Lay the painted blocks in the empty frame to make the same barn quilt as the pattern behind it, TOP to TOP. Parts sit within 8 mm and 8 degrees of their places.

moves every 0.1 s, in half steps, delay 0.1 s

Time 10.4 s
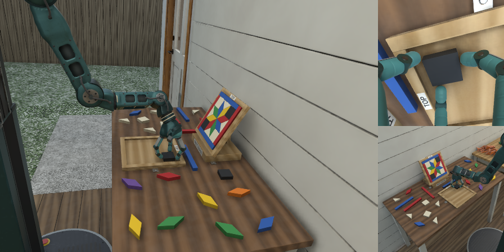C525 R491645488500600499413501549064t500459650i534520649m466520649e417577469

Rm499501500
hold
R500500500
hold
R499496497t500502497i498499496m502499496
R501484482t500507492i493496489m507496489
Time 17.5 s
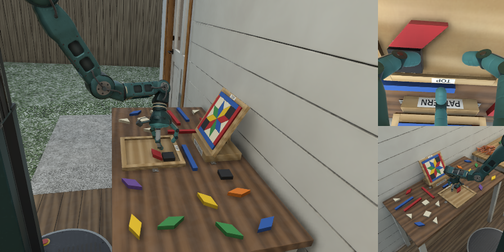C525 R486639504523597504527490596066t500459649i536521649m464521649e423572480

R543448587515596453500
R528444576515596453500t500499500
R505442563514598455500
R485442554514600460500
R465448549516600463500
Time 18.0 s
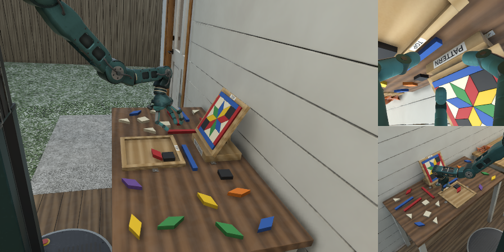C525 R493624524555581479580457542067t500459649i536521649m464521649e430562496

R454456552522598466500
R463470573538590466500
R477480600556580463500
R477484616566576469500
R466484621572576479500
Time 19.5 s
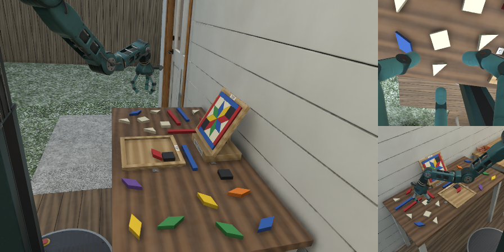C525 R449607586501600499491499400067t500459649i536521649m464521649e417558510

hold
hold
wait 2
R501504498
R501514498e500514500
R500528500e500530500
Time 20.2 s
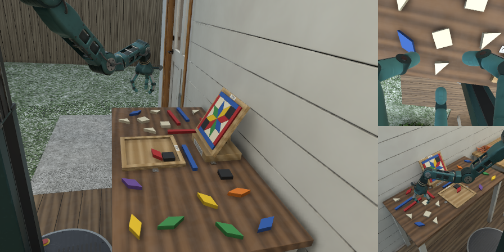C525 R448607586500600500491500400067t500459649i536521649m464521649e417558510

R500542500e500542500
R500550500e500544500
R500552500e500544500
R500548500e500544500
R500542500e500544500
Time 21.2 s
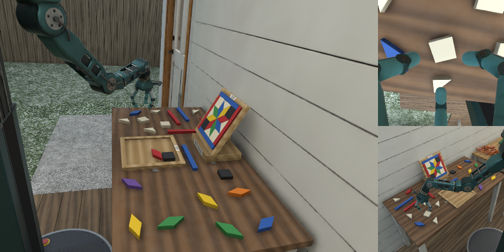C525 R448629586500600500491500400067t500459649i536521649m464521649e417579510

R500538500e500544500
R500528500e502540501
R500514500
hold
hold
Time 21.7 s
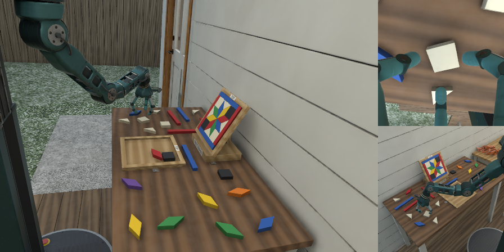C525 R448638586500600499491499400067t500459649i536521649m464521649e417590510

hold
hold
R501512498
R502522497
R500526496
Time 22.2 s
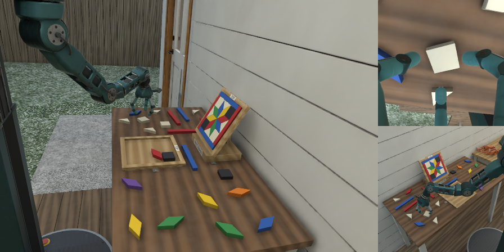C525 R448639586500600500491500400067t500459649i536521649m464521649e417589510

R499522497
hold
R500504500
hold
hold
R500520500
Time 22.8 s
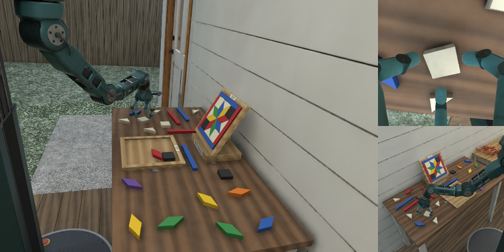C525 R448643585500600500491500400067t500459649i536521649m464521649e417590509

R501538503t500502497i498499497m502499497
R500538500t500503500i496498499m504498499
R499524502503500499500t500501498i498499497m502499497
R500516500t500504494i496498493m504498493
R500510500t500503494
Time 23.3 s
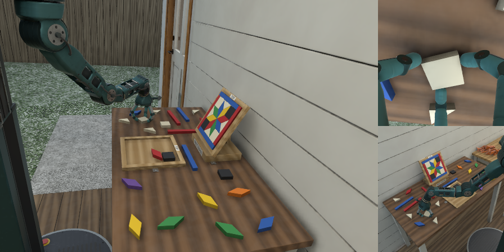C525 R448650586500600500491500400061t500461647i533519647m467519647e417590509

R500504500t500504496i501500500m500500501
Rt500502502i497499502m503498502
R500500500t500504502i493496501m507496501
Rt500505501i490494498m510494497
Rm509495498
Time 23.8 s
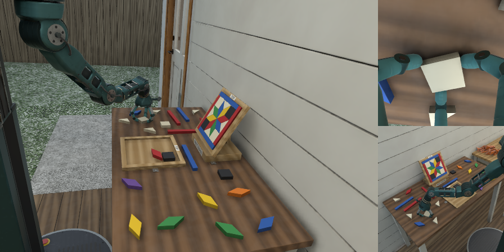C525 R448651586500600501491501400058t500463645i532519645m468518645e417590509

Rt500506499
R500498500
R500488500
R500472496
R502456480
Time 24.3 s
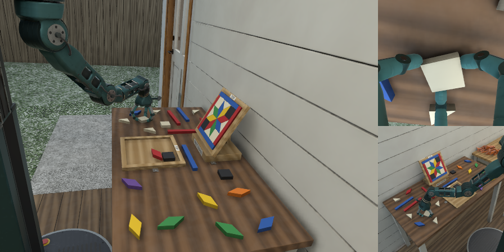C525 R448649586500600501491501400057t500463646i532518645m468518645e417590509

R505450459
R509460420
R513476385
R515488366497504501500
R514492363497506501500
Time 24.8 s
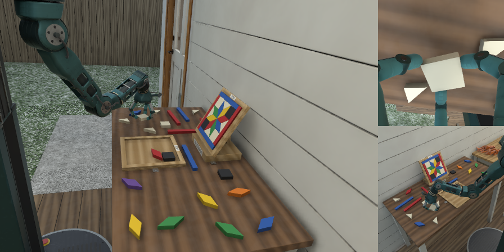C525 R450640567500600501491501400057t500463646i532518645m468518645e415599497

R514494363497508501500
R516498364497508501500
R515500366499510502500
R516504364499514502500
R516506364497518501500
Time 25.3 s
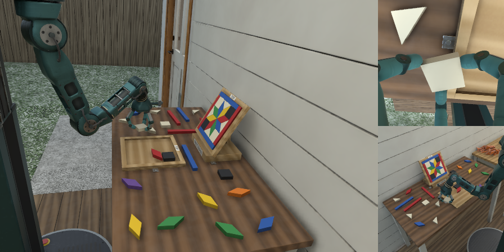C525 R454638532500600501483501402057t500463646i532518645m468518645e408609475

R516510364497520501500
R513514365497522501500
R515516366498526499500
R514516374498528499500
R512514387497528501500
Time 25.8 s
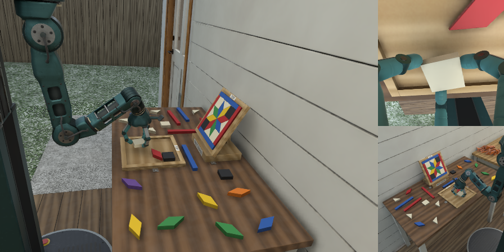C525 R457641496500600501463501407057t500463646i532518645m468518645e397613460

R510512418497522501500
R506510448497514501500i492496498
R505506475
hold
hold
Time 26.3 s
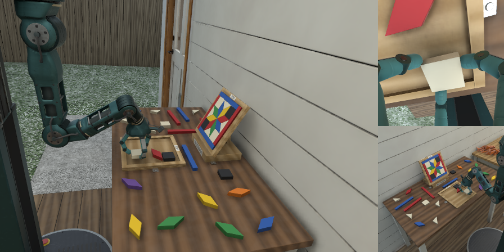C525 R459643481500600500451500413057t500463646i532518645m468518645e391613457

hold
R500516500
R500530500t500505498i494497499m506497498
R500528500t500502500i498499500m502499500
R500516500t500499501i500500501m500500501
R500504500t500499502i501500502m499501502
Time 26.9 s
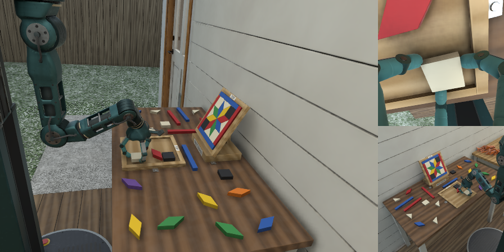C525 R459648481500600500451500413058t500463646i532519646m468518645e389613457

R500496500t500498503i501501503m499501503
R500492500t500498503i501501503m499501503
R500488500
R500484500t500499501i501501501m499500501
R500482500t500499500m499501500
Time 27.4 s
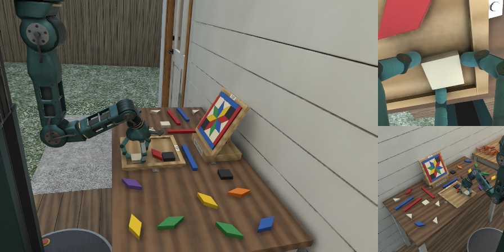C525 R459647481500600500451500413063t500459650i534520649m466520649e389613457

R500482500t500499499i501501500
R500482500
Ri501501500m499501500
R500496500
hold
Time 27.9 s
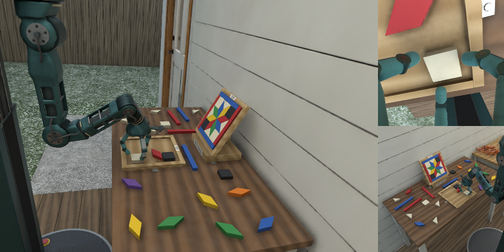C525 R459643481500600500451500413066t500458649i536521649m465520649e391613457

hold
R507486483500504500500t500505494i496498492m504498492
R520474461500506500500t500509489i492495487m508495487
R538476425500510500500t500509492i498499499m501499500
R552488394500512500500t500504499i497498500m503498500
R558496374500512500500t500498501i498499496m502499496
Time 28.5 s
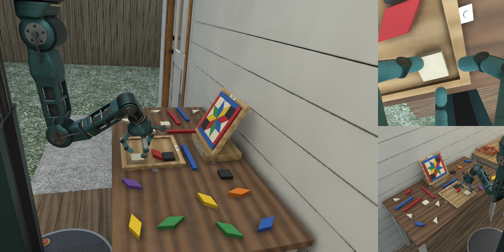C525 R463639473500600500447500415052t500466640i530517641m470517641e396613457

R559498372498510499500t500498499i498499494m503499494
R558502374t500500495i499499494m501499494
R560504375t500502498i501500500m499500500
R560508375t500503500i497498499m503498499
R559514377500496500500t500501498i500500499m500500499
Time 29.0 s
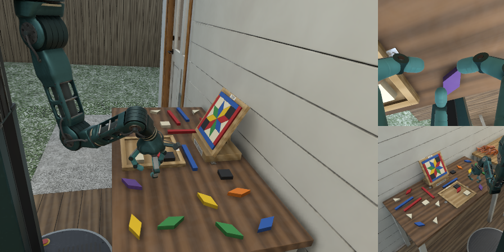C525 R478639440500600500442501419049t500467638i528516637m472516637e413610448

R559518377500494500500t500501500i498499498m502499498
R558520379498492499500t500500498i501501500m499500500
R554522386497488498500m499500500
R549522399498488499500
R535516426498490499500
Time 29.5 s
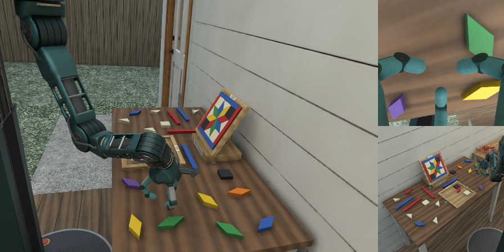C525 R493643408500600501447501415046t500468637i527516637m473516637e430598429

R523510456
R509506480498498499500
hold
hold
hold
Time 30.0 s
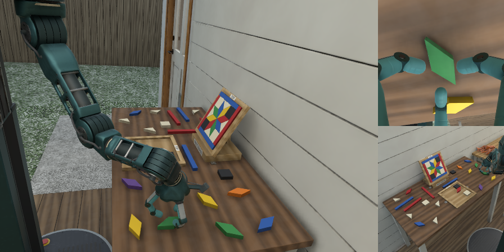C525 R498646396501600500451501413047t500468637i528516637m473516637e437590421

hold
hold
R503504502499498502500
R504510500
R504514500
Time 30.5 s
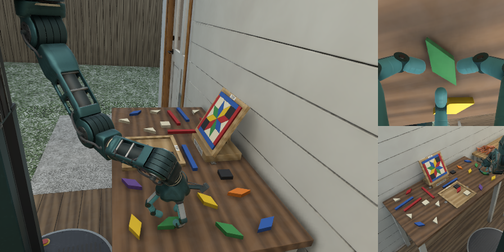C525 R499646397500600500451500413047t500468637i528516637m473516637e437590421

R501518498t500502500i498499500m502499500
R500516500t500501500i497498499m502499499
R500514500t500502499i496498498m504498498
Rt500501500i499500500m501500500
R500502500
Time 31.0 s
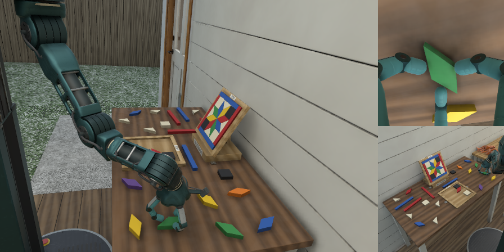C525 R499651396500600500451500413042t500470636i525514636m475514635e438589421

R500500500
Rt500505500i496498500m504498500
Rm504498500
Rt500505500i498499500m504498500
Rt500501498i497498498m502499498
Rt500501498i495497497m503498497
hold
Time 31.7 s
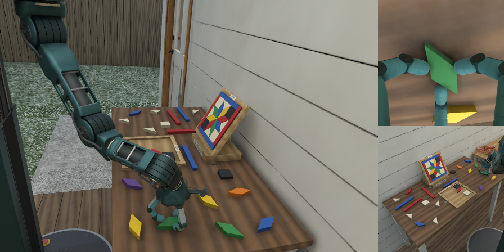C525 R499651396500600500452500413039t500473637i525514637m476514637e438589421

Ri496498498
Ri497498499m502499499
hold
hold
R500488500
R498472503t500501500
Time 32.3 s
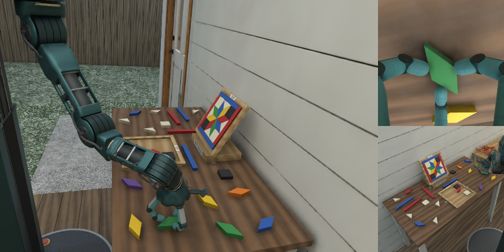C525 R499650396500600500451500413039t500473636i525514636m476514636e438589421

R493456517
R484450539500502500500
R469460574500506500500t500500499
R457476607502508501500i496498498m503499499
R450488624502508501500t500501499m503499499
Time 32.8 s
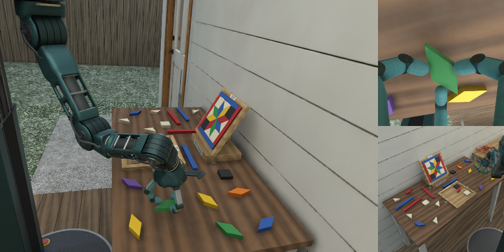C525 R494640407500600499449500414039t500473636i525514637m476514636e433595427

R448492627499506502500i495498498m503499499
R447494624m503499499
R448494623m503499499
R450498624503498499500m503499499
R449502625503494499500m503500499
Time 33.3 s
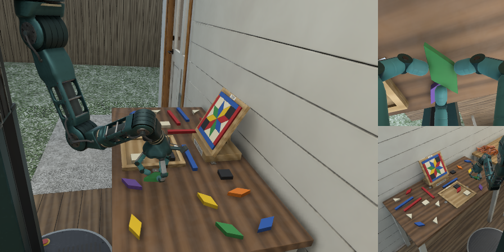C525 R480638443500600499447499415039t500472636i525514637m477514636e414609449

R449506625502492501500m503500499
R450508624502490501500
R449512621502488501500
R449514621502486501500
R453514614502484501500
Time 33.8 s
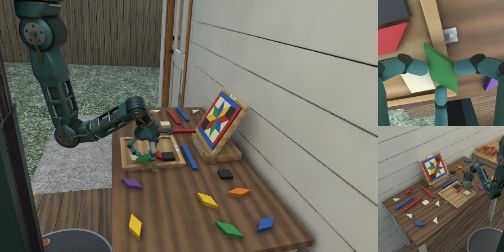C525 R468640473500600499454499411039t500472636i525514637m477514636e402612457

R458514602502486501500
R469510574503490499500
R483506546503494499500
R493502521t500501500i496498498m502500499
Rm502500499
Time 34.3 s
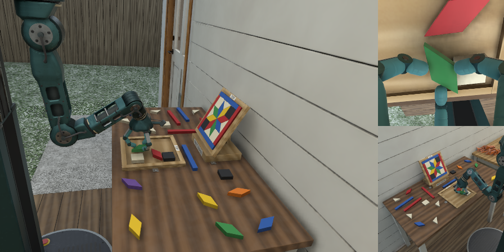C525 R460643493500600499462499407039t500472636i525514637m477514636e396613459

Rm502500499
Rm502500499
R500502500m502500500
R503514499m502500500
R503524499i497498498m501500499
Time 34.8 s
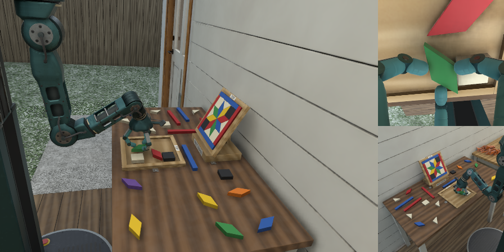C525 R460643493500600500462500407039t500473636i525514637m477514636e396613459

R501522498t500501500i499499499m500500499
R500514500t500499500i501500500
R500508500t500498500i501501500m499501500
Rt500497500i502501500m498501500
Rt500497500i503502500m497502500
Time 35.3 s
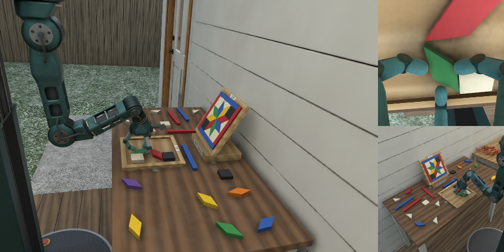C525 R460648493500600500462500407040t500471636i525514636m476514636e394613458

hold
hold
hold
R511478488
R528456472m499500501
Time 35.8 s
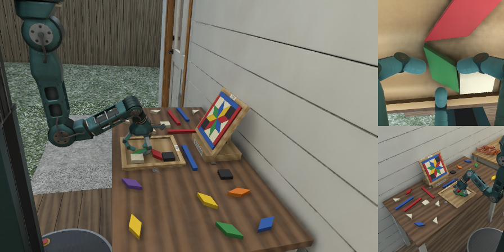C525 R460647493500600500462500407046t500469636i528516636m473515636e394613458

R555454444500496500500
R577468422500494500500
R585488415500492500500
R577506422498490499500
R555514444498492499500
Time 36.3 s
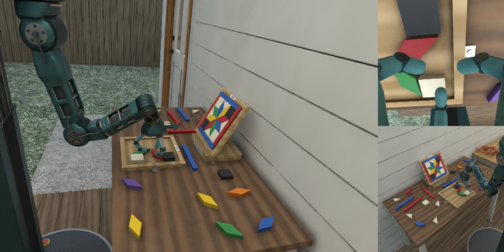C525 R477640476500600501467501406047t500469636i528516636m473516637e409611458

R533512466
R515506486500498500500
R505500496
hold
R500500500
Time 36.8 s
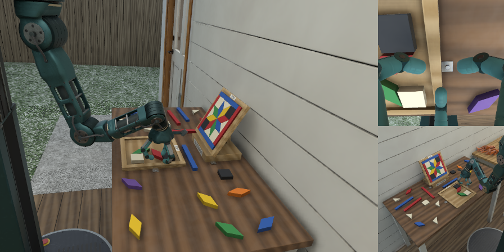C525 R483641469500600500470500405047t500469636i528516636m473516637e417609456

B501500499
B506500492
B517500478
R503502499 B529499461
B540498446
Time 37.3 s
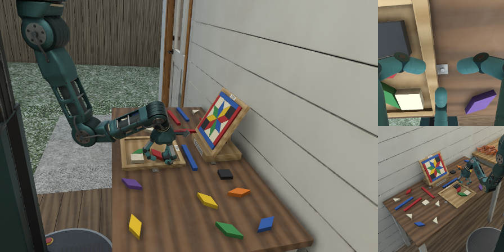C525 R487641466501600500466501406047t500469636i528516636m473516637e419609455

R508504498499500502500 B549497435
B554497430
B556496427
B554496428
B550497434
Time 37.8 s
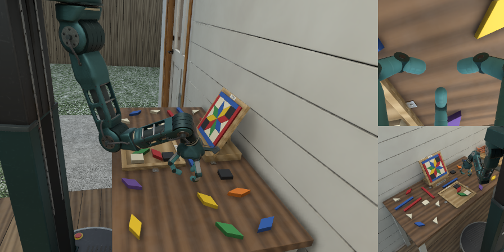C525 R514642442500600500444500417047t500469636i528516636m473516637e444609449

B543498445
B534498456
R496498502 B523499470
B510499487
R495498504
